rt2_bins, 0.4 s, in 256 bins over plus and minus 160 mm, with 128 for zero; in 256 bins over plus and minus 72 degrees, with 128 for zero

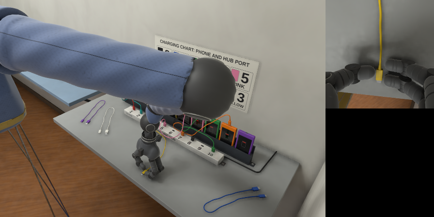R 497 -367 854, -7 5 -100, 11 -99 -6, 15, tips 0 -19 158, 15 18 160, -15 18 160. Base. Camera 39 -950 1661, 58 61 -54, 73 -69 1

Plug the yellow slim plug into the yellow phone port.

0 128 128 128 128 128 128 252 128 133 128 128 121 128 128 122 128 128 128 128
